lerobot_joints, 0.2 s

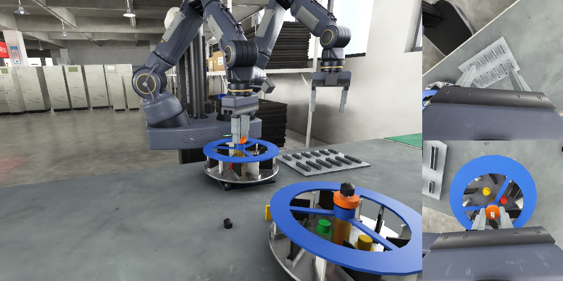R joints -72 58 -53 103 34 51 156, 390 24 119, 0 0 -100, 51 -86 0, 30. L joints 25 5 2 117 -24 52 -47, 332 367 172, 0 0 -100, 62 78 0, 77. Torso joints 525. Base. Camera 975 -228 296, -92 26 -28, 28 96 -3
{"right_j1.pos": -72.1, "right_j2.pos": 57.9, "right_j3.pos": -52.8, "right_j4.pos": 103.4, "right_j5.pos": 34.0, "right_j6.pos": 51.3, "right_j7.pos": 155.7, "right_grip.pos": 27, "left_j1.pos": 24.9, "left_j2.pos": 5.3, "left_j3.pos": 2.4, "left_j4.pos": 117.3, "left_j5.pos": -23.9, "left_j6.pos": 52.0, "left_j7.pos": -47.1, "left_grip.pos": 70, "t1.pos": 525.1, "forward.pos": 0.0, "left.pos": 0.0, "turn_left.pos": 0.0}

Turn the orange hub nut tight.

{"right_j1.pos": -72.8, "right_j2.pos": 58.8, "right_j3.pos": -54.2, "right_j4.pos": 103.3, "right_j5.pos": 35.5, "right_j6.pos": 52.0, "right_j7.pos": 160.9, "right_grip.pos": 0, "left_j1.pos": 24.9, "left_j2.pos": 5.3, "left_j3.pos": 2.4, "left_j4.pos": 117.3, "left_j5.pos": -23.9, "left_j6.pos": 52.0, "left_j7.pos": -47.1, "left_grip.pos": 70, "t1.pos": 525.3, "forward.pos": 0.0, "left.pos": 0.0, "turn_left.pos": 0.0}
